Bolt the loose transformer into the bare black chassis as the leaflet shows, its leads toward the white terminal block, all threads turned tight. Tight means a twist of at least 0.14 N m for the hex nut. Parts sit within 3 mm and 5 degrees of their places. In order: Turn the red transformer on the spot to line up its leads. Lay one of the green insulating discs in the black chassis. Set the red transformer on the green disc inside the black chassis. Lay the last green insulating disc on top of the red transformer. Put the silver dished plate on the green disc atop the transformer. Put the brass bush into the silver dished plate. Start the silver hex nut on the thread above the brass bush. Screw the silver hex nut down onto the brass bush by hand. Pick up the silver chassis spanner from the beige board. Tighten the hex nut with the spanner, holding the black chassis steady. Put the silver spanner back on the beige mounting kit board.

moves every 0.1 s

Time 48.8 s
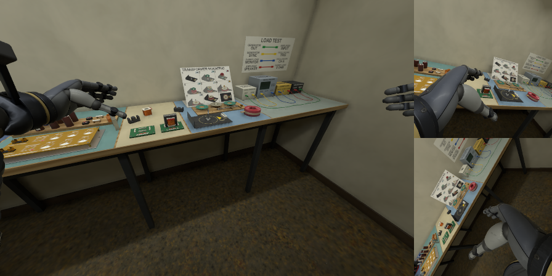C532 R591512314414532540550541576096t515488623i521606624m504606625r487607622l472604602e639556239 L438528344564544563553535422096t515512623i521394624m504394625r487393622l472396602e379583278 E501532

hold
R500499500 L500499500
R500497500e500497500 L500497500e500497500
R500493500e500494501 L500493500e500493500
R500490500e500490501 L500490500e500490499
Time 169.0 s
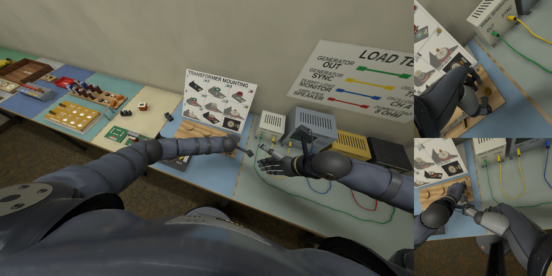C557 R549626300419558499549570552030t586561587i521606624m504607625r487607621l471603603e637564238 L537676346500600500452500412020t517478606i517429607m506457574r490460566l479461560e449607306 E510557

hold
L501507501
L502514501
L501515500
L500512500
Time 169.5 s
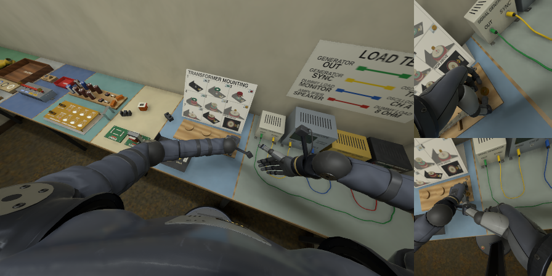C557 R549626300419558499549570552030t586561587i521606624m504607625r487607621l471603603e637564237 L538680346500600500453500412020t517478606i517429607m506457574r490460566l479461560e451609305 E510557

L500507500
L500502500
hold
hold
Lt500495500i500504500
hold
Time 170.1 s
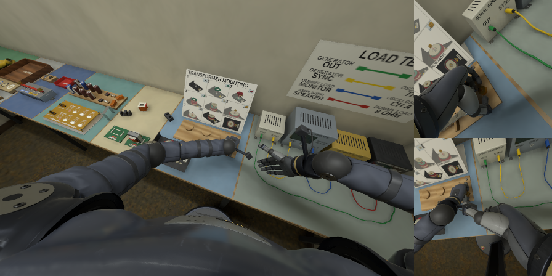C557 R549626300419558499549570552030t586561587i521606624m504607625r487607621l471603603e637564237 L538682347500600500453500412020t517478606i517429607m506457574r490460566l479461560e451609304 E510557

Li500504500
Lt500498500i500504500
Li500504500
Lt500498500i500504500
Lt500497500i500505500
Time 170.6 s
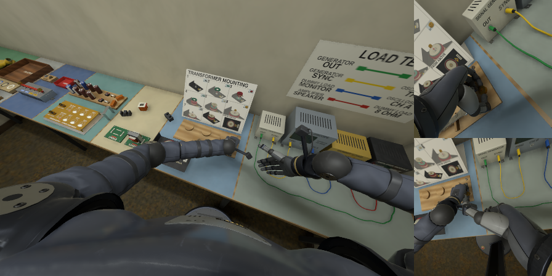C557 R549626300419558499549570552030t586561587i521606624m504607625r487607621l471603603e637564238 L538682347500600500453500412011t517472606i518435607m506457574r490460566l479461560e451609304 E510557

Lt500497500
Li500502500
Lt500499499i500501499m500500499r500500499l500500499
Lt501497498i501504498m500500497r500500497l500500498
Lt501495497i501506497l501500497
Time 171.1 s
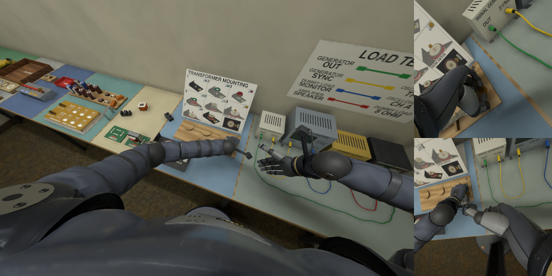C557 R549626300419558499549570552030t586561587i521606624m504607625r487607621l471603603e637564238 L538682347500600500453500412008t517471606i518438608m506457574r490460566l479461559e451609304 E510557

Lm500500497r500500497
Lt501494498i501507497m500500497r500500497l501499497
L500491500m500500497r500500497
L500477500m500500497r500500497l500500498
L496463500500499500500m500500497r500500497l500500498e487489512
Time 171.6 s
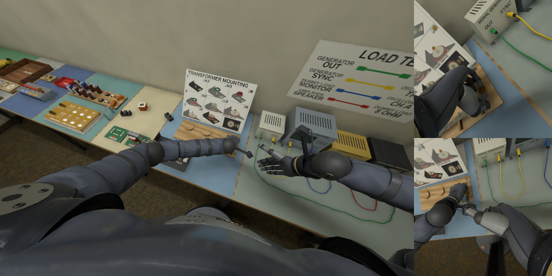C557 R549626300419558499549570552030t586561587i521606624m504607625r487607621l471603603e637564237 L538677347500600500453500412007t518469607i518438607m506457568r490460561l479460555e450608305 E510557

L489455499500497500500e482486514
L477459499500493500500m500500497r500499497l500499498
L462472498499489500500
L450485498499486500500
L445495498500485500500t500495497m500499498r500499499l500499498e459501492
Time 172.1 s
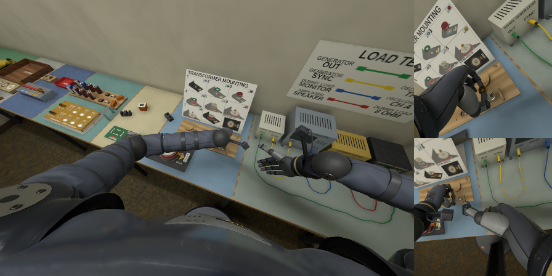C557 R549626300419558499549570552030t586561587i521606624m504607625r487607621l471603603e637564238 L522660346500600500467500406007t518469607i518438608m506457565r490459557l479459552e434605308 E510557

L444500497500484501500e460500490
L445501498500484501500e461499487
L446501498499484500500m500499499r499499499e462497485
L445501497499484500500e463495484
L445500497500484500500e464493484
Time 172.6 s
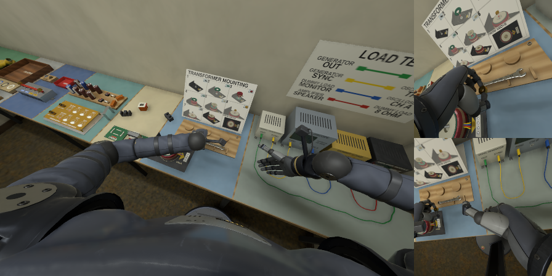C557 R549626300419558499549570552030t586561587i521606624m504607625r487607621l471603603e637564237 L492660345500600500496500400008t518469606i518438608m506455563r490458556l478458551e412604301 E510557

L445500497500484501500
L445500498500484501500
L446500498500485500500
L447500498500485500500e468484483
L447500498500484500500e471482485
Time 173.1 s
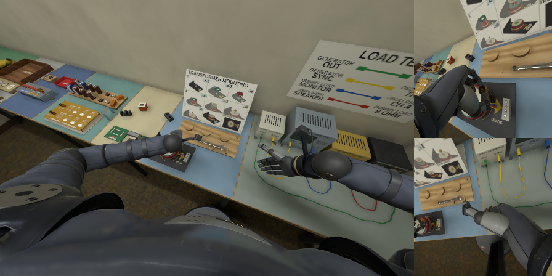C557 R549626300419558499549570552030t586561587i521606624m504607625r487607621l471603603e637564238 L463660343500600500525500403008t518469606i518438608m506455563r490458556l478458551e394597291 E510558

L452501498499486500500
L463500498499489500500
L477500499500493501500
hold
L499500500
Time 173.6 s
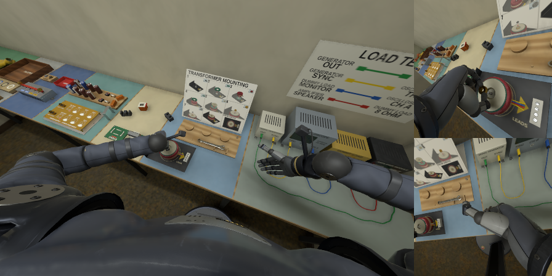C557 R549626300419558499549570552030t586561587i521606624m504607625r487607621l471603603e637564238 L446660343500600500542500409008t518469606i518438608m506455563r490458556l478458551e385592285 E510557

hold
hold
L500507499
L499514499
L500515499
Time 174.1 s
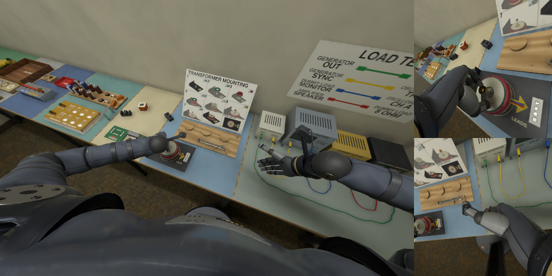C557 R549626300419558499549570552030t586561587i521606624m504607625r487607621l471603603e637564238 L446662342500600500542500409008t518469606i518438608m506455563r490458556l478458551e386593285 E510557

L500512500
L500511500
L500511500
hold
hold
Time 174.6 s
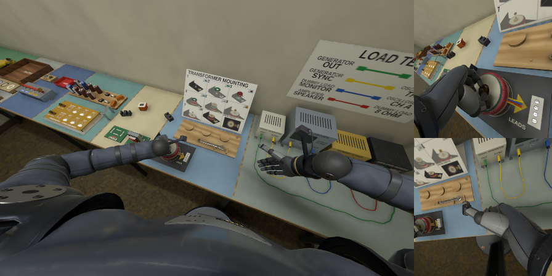C557 R549626300419558499549570552030t586561587i521606624m504607625r487607621l471603603e637564238 L446668342500600500542500409008t518469606i518438608m506455563r490458556l478458551e387595284 E510557

L500500500
hold
Lt500496498i501505498r500499500
Lt500499499i500502499r500499500
Lt500501500i500499500r500501500
Lt500503501i500498500r500501500
Lt500504501i500497500
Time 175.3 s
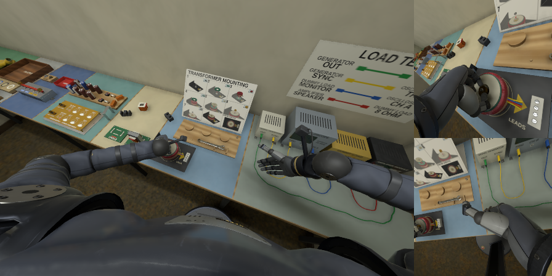C557 R549626300419558499549570552030t586561587i521606624m504607625r487607621l471603603e637564238 L446668342500600500542500409010t518470607i518436608m506455563r490458556l478458551e387595284 E510557

Lt500505501i500496499
Lt500503500
Lt500502499
hold
Lm500501504r500500503l500501503
L500497500t499499500i499499501m500502507r500501504
